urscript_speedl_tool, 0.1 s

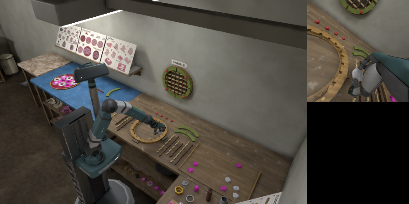R 40 1293 1333, 0 100 0, 87 0 49, 20, tips 17 22 106, 17 71 108, 6 44 63. Base. Camera 1393, -1 59 81, 100 1 0

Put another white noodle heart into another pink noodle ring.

speedl(in_tool([0.000, 0.000, 0.000, 0.00, 0.00, 0.00]), a=5)
rq_move(242)
set_thumb([0.000, 0.000, 0.000])
set_index([0.000, 0.000, 0.000])
set_middle([0.000, 0.000, 0.000])
set_base([-0.221, 0.000, 0.00])
